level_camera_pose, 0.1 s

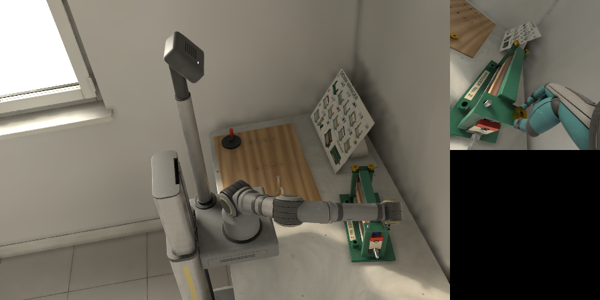R 404 1346 1025, 0 100 0, 41 0 91, 9, tips 10 24 104, 13 55 105, 5 37 53. Base. Camera 2283, -8 67 73, 99 12 0
R601836506500600500541500591009t500500500i500500500m500500500 B500500500

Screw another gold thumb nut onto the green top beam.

R601836506500600500559500581000t508538478i508461476
